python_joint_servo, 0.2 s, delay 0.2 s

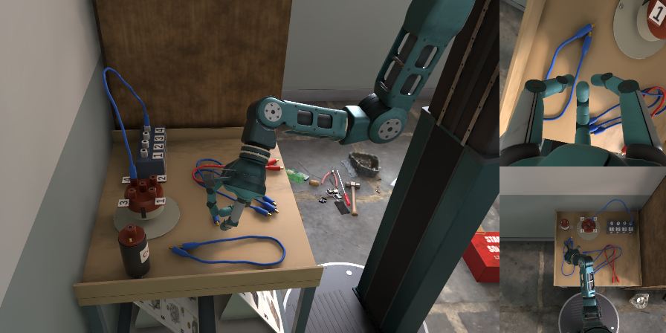R joints 4 5 99 38 -80 94, 500 33 78, 34 -6 -94, -23 -97 -2, 24, tips 0 -23 152, 21 12 152, 12 -7 130. Torso joints 815. Base. Camera 659 632 705, -26 -74 -62, -96 29 5
arm.servo_j([0.066, 0.088, 1.734, 0.660, -1.390, 1.637])
arm.gripper.move(0.024)
arm.move_thumb(0.000, -0.023, 0.152)
arm.move_index(0.021, 0.012, 0.152)
arm.move_middle(0.012, -0.007, 0.130)
torso.move(0.815)
base.move(0.000, 0.000, 0.000)

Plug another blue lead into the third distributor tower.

arm.servo_j([0.041, 0.225, 1.481, 0.639, -1.131, 1.892])
arm.gripper.move(0.023)
arm.move_thumb(0.000, -0.024, 0.152)
arm.move_middle(0.011, -0.007, 0.130)
